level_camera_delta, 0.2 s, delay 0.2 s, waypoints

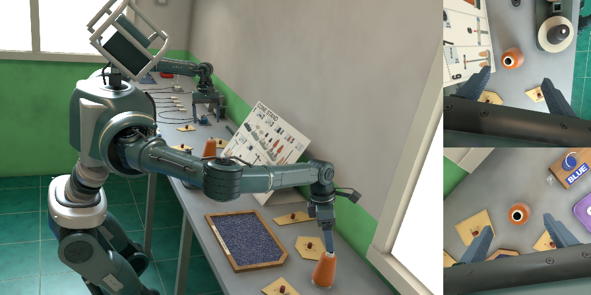R 398 699 1006, 34 94 -5, -16 0 -99, 84. L 26 673 1719, 15 97 -19, -99 14 -7, 84. Base. Camera 861, 6 42 91, 99 -13 0

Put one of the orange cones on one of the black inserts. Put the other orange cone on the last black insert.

R499499501 L514513500488467505500
